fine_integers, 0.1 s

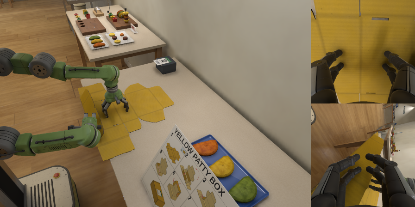R 459 -88 862, 12 86 -49, 26 44 86, 12, tips 18 -15 147, 18 14 147, -18 15 147, -18 -12 146. L 611 -22 817, 0 -1 -100, -100 -1 0, 100, tips 18 58 147, 18 -58 146, -18 -59 146, -18 60 147. Base. Camera 428 -913 1618, 33 69 -65, 90 -44 0
45891,-8792,86181,-4564,-26458,-15774,1226,1823,-1455,14694,1842,1371,14658,-1842,1478,14704,-1842,-1229,14605,61089,-2192,81676,22239,-22119,60,10027,1837,5832,14663,1842,-5796,14634,-1842,-5857,14619,-1842,5981,14655,0,0,0

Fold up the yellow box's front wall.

46161,-8864,85966,-4469,-26521,-15809,1252,1825,-1441,14690,1842,1414,14715,-1842,1463,14691,-1842,-1245,14611,60841,-2057,80059,22228,-22172,332,10055,1837,5851,14659,1842,-5763,14642,-1842,-5578,14677,-1842,4754,14857,-2,-1,2
